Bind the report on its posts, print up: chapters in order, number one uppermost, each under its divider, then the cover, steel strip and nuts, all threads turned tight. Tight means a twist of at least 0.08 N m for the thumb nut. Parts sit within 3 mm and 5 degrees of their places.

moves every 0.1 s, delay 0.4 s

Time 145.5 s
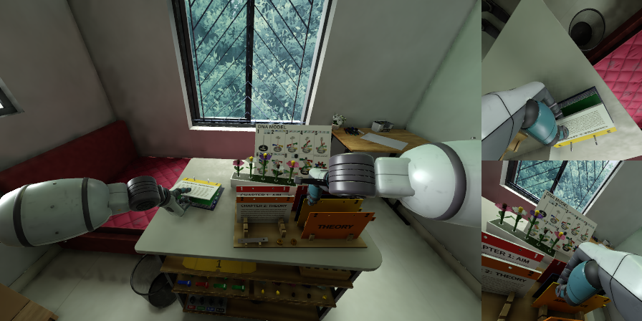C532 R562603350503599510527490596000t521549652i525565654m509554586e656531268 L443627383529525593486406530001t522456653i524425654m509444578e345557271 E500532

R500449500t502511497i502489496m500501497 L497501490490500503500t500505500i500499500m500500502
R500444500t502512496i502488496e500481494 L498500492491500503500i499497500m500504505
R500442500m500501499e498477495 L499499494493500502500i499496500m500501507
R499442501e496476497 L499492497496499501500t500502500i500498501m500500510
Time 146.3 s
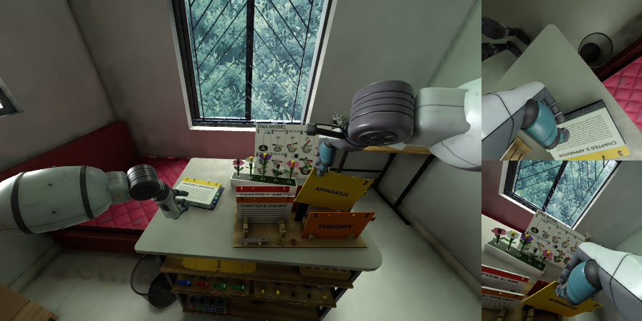C532 R562568350503599510527489596000t522549652i526565654m509555579e657519264 L441628376527546585491414550006t522460653i523421654m509446584e346553273 E500532

R464497531489519509500 L504480505510514485500m500500501e487502475
R462504532489520510500 L504485506511516483500e487508474
R465505529491519509500 L504488506512516482500e490511478
R470506526491518509500 L506490505512515483500e494513485
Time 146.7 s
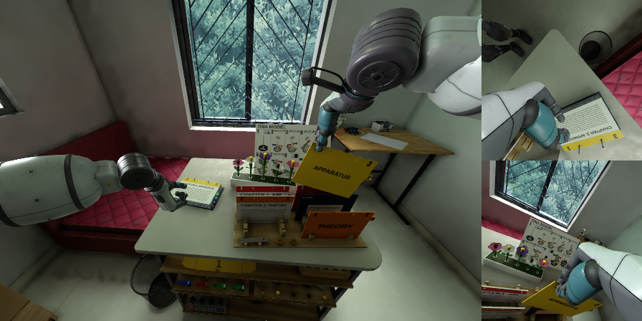C532 R556551355497600505538497592000t522549652i526565654m509556579e651509269 L442615377534542584489413548006t522461653i523423655m509446592e344549271 E500532

R472504525492517509500 L506490505512515484500
R472504524492516508500 L505491506512515484500
R470505525492517508500 L505492507512515485500
R468505527492518509500 L506491508512517485500
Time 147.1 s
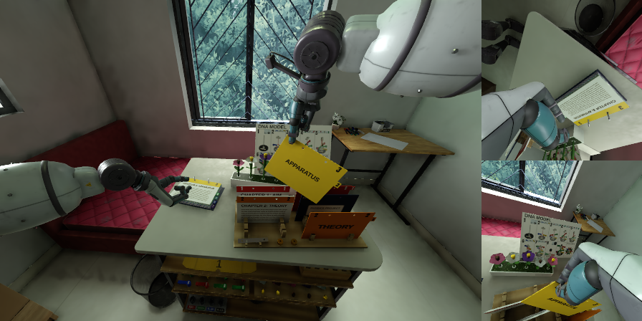C532 R540552367482598491562518576000t522549652i526565654m509556579e634502288 L445608378560518578477410538006t522461653i523423655m509446593e339551261 E500532

R467506528491518509500e463504525 L508490508513518485500
R465507530489520510500e459505525 L510489509516520484500
R462506531489522512500 L511487510517522484500
R461507532489523512500 L511487511517523484500
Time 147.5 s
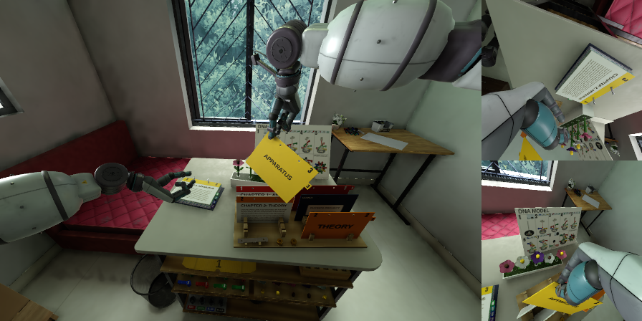C532 R527554378466593486576536554000t522549652i526565654m509556579e619503301 L449602380577491563465411530006t522461653i523423655m509446593e339560258 E500532

R461507532489522511500 L512487511516522484500
R463507530489521511500 L511489509514518487500
R467507526491519510500e462514515 L508492506510513491500
R476504518494515508500e473509510 L505495502506507495500
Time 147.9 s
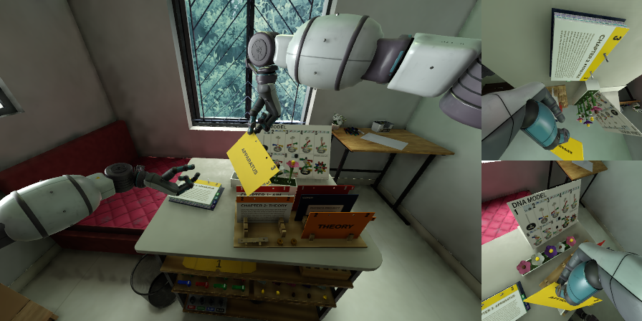C532 R510556391447583485580555521000t522549652i526565654m509556579e601506313 L453595383587461532453415524006t522461653i523423655m509446593e346575265 E500532

R485501510496509505500e483505505 L503498500503503497500
R494499504499504502500
R498500501
hold
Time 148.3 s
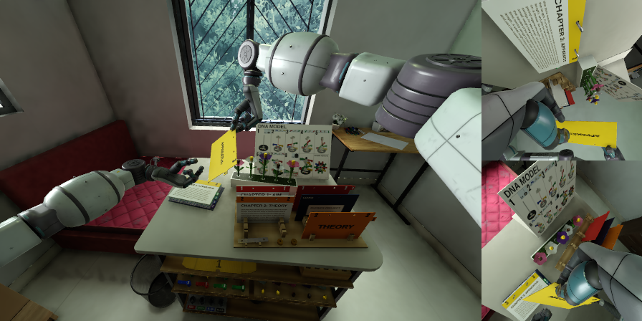C532 R493558403431572491572568488000t521549652i526565654m509556579e582513321 L457590385583444503445419521006t522461653i523423655m509446593e359585278 E500532

R501500500500500501500
hold
Rt504512496
hold
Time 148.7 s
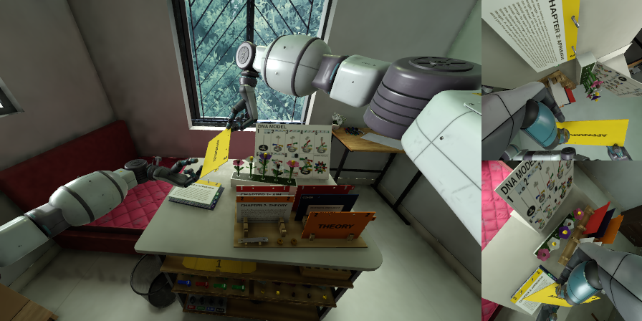C532 R490558406429570493570570482000t521549652i526565654m509556579e577514323 L457589385582443500444420521006t522461653i523423655m509446593e361587280 E500532

hold
L499501505503501500500e505497507
L499503512507503500500
L499505520512505501500
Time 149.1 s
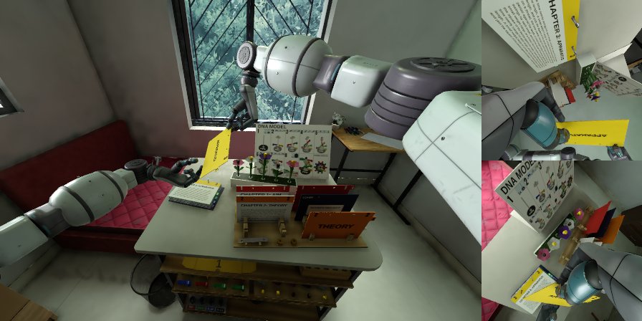C532 R491558406428569493569570482000t522549652i526565654m509556579e578515323 L457590385582443501444420521006t522461653i523423655m509446593e361587280 E500532

R500502501499500500500 L500508524515505501500
L504501521514505500500
R500500500 L509497513510504500500
L512490504505502500500
